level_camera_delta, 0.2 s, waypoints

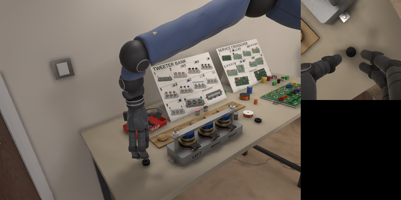R -75 451 591, 2 100 -1, -20 -1 -98, 38, tips 0 -31 176, 15 30 178, -15 29 178. Base. Camera 1382, -4 40 92, 99 11 0

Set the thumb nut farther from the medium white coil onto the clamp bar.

R500513500501503502501t500500499i500500500m500500500 B500500500
